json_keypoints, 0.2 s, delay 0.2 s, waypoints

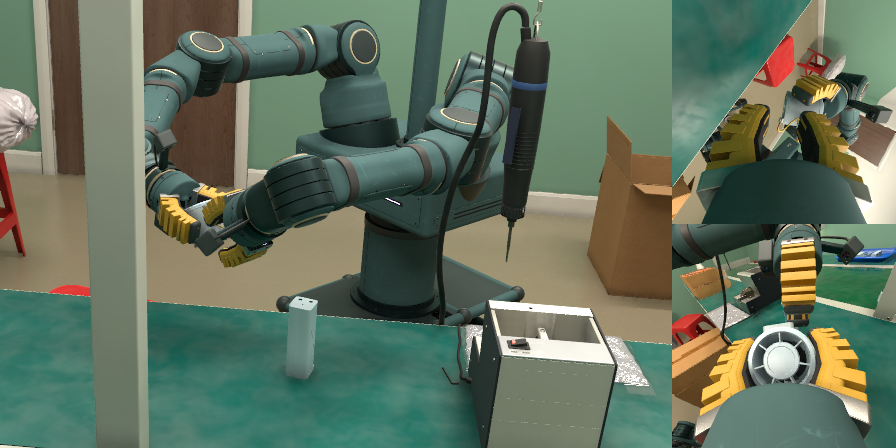R 671 217 142, -8 98 -18, 100 8 -1, 51. L 689 273 151, -7 -81 -58, 5 -59 81, 33. Camera 1327 1143 615, -64 -67 -38, -74 67 7
{"right": {"points": [680.1, 99.0, 163.7, 635.2, 213.8, 142.3, 706.0, 219.4, 141.4]}, "left": {"points": [696.6, 370.6, 220.9, 689.9, 257.9, 172.3, 687.2, 289.0, 129.4]}}

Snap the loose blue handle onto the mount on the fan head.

{"right": {"points": [678.7, 99.4, 163.8, 640.7, 215.3, 142.3, 701.3, 219.1, 141.5]}, "left": {"points": [695.3, 364.5, 213.9, 688.6, 254.4, 161.7, 686.2, 280.3, 126.1]}}
